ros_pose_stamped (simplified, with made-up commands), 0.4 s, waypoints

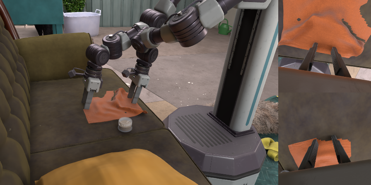R 631 -96 424, 24 0 -97, -1 -100 0, 42. L 424 -89 424, 25 -1 -97, 0 -100 1, 42. Camera 781 780 926, -37 -82 -44, -92 38 7
right_pose: {position: {x: 0.6306, y: -0.0956, z: 0.4238}, orientation: {x: -0.992, y: 0.007, z: -0.123, w: 0.001}}
right_gripper: {position: 0.0423}
left_pose: {position: {x: 0.4236, y: -0.0889, z: 0.4238}, orientation: {x: 0.992, y: 0.000, z: 0.126, w: 0.003}}
left_gripper: {position: 0.0422}

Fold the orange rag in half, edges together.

right_pose: {position: {x: 0.6303, y: -0.0965, z: 0.4183}, orientation: {x: -0.992, y: 0.007, z: -0.124, w: 0.001}}
left_pose: {position: {x: 0.4162, y: -0.0890, z: 0.4183}, orientation: {x: 0.992, y: 0.000, z: 0.127, w: 0.004}}
